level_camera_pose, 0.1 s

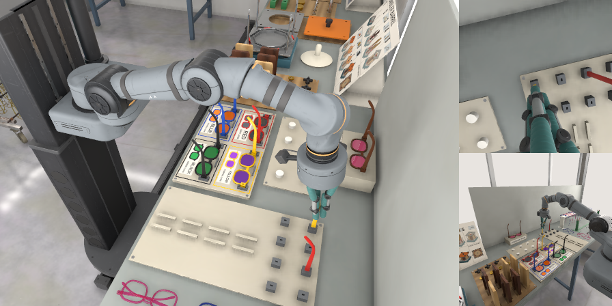R 218 686 468, 14 99 -6, 22 -9 -97, 5. Camera 768, 0 72 70, 100 0 0
R554671367514599494522491403005

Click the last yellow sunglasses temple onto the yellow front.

R553667368515599494522491403000
